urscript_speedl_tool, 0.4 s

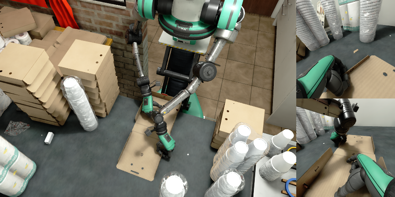R 43 1179 665, 58 78 -21, -34 0 -94, 70, tips 15 -12 123, 15 102 125, 6 44 74, -10 40 66, -21 39 60. L 54 1187 426, -26 91 -33, -80 -1 60, 0, tips 18 -38 106, 19 -52 108, 7 -45 63, -10 -43 56, -22 -42 51. Base. Camera 1192, -1 83 55, 100 2 0

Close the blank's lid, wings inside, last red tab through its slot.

speedl(in_tool([0.000, 0.000, 0.000, 0.00, 0.00, 0.00]), a=5) # right
rq_move(112) # right
set_thumb([0.003, -0.002, 0.000]) # right
set_index([0.000, 0.000, 0.000]) # right
set_middle([0.000, 0.000, 0.000]) # right
set_ring([0.000, 0.000, 0.000]) # right
set_little([0.000, 0.000, 0.000]) # right
speedl(in_tool([0.006, 0.003, -0.035, 0.05, 0.04, -0.10]), a=5) # left
rq_move(255) # left
set_thumb([0.000, 0.000, 0.000]) # left
set_index([0.000, 0.000, 0.000]) # left
set_middle([0.000, 0.000, 0.000]) # left
set_ring([0.000, 0.000, 0.000]) # left
set_little([0.000, 0.000, 0.000]) # left
set_base([0.000, 0.000, 0.000])
